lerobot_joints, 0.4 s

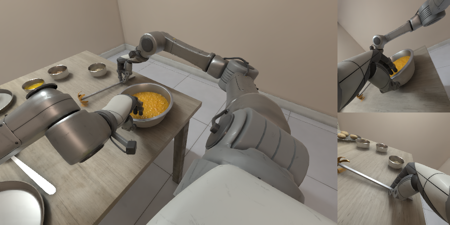R joints 22 71 -10 85 -97 56 -166, 647 -454 17, 11 34 -94, 99 -8 9, 0, tips 17 42 134, 18 59 135, 7 47 78, -11 44 70. L joints 75 11 -61 111 -144 62 -132, 395 -290 62, 16 -39 -91, -36 83 -42, 30, tips 15 -28 134, 25 -73 135, 6 -74 135, -11 -75 131. Torso joints 497. Camera 103 -69 447, 42 -57 -71, -81 -59 0
{"right_j1.pos": 22.0, "right_j2.pos": 71.0, "right_j3.pos": -9.6, "right_j4.pos": 85.5, "right_j5.pos": -97.2, "right_j6.pos": 55.6, "right_j7.pos": -166.4, "right_grip.pos": 0, "right_thumb_x.pos": 17.2, "right_thumb_y.pos": 42.1, "right_thumb_z.pos": 133.9, "right_index_x.pos": 18.2, "right_index_y.pos": 59.5, "right_index_z.pos": 135.1, "right_middle_x.pos": 6.8, "right_middle_y.pos": 47.1, "right_middle_z.pos": 78.1, "right_ring_x.pos": -10.8, "right_ring_y.pos": 44.0, "right_ring_z.pos": 69.6, "left_j1.pos": 75.3, "left_j2.pos": 11.0, "left_j3.pos": -60.8, "left_j4.pos": 111.4, "left_j5.pos": -143.8, "left_j6.pos": 61.7, "left_j7.pos": -132.4, "left_grip.pos": 29, "left_thumb_x.pos": 14.8, "left_thumb_y.pos": -27.5, "left_thumb_z.pos": 134.3, "left_index_x.pos": 24.7, "left_index_y.pos": -73.4, "left_index_z.pos": 135.4, "left_middle_x.pos": 6.3, "left_middle_y.pos": -74.0, "left_middle_z.pos": 135.2, "left_ring_x.pos": -11.1, "left_ring_y.pos": -74.6, "left_ring_z.pos": 131.3, "t1.pos": 496.5}

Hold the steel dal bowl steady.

{"right_j1.pos": 22.0, "right_j2.pos": 71.0, "right_j3.pos": -9.5, "right_j4.pos": 85.5, "right_j5.pos": -97.1, "right_j6.pos": 55.5, "right_j7.pos": -166.4, "right_grip.pos": 0, "right_thumb_x.pos": 22.2, "right_thumb_y.pos": 79.6, "right_thumb_z.pos": 113.9, "right_index_x.pos": 25.5, "right_index_y.pos": 24.0, "right_index_z.pos": 114.1, "right_middle_x.pos": 6.9, "right_middle_y.pos": 47.2, "right_middle_z.pos": 73.0, "right_ring_x.pos": -10.8, "right_ring_y.pos": 44.0, "right_ring_z.pos": 65.7, "left_j1.pos": 75.3, "left_j2.pos": 10.9, "left_j3.pos": -60.8, "left_j4.pos": 111.3, "left_j5.pos": -143.8, "left_j6.pos": 61.6, "left_j7.pos": -132.4, "left_grip.pos": 29, "left_thumb_x.pos": 14.5, "left_thumb_y.pos": -27.3, "left_thumb_z.pos": 134.3, "left_index_x.pos": 24.7, "left_index_y.pos": -73.6, "left_index_z.pos": 135.5, "left_middle_x.pos": 6.3, "left_middle_y.pos": -73.1, "left_middle_z.pos": 134.8, "left_ring_x.pos": -11.1, "left_ring_y.pos": -74.7, "left_ring_z.pos": 131.3, "t1.pos": 496.5}
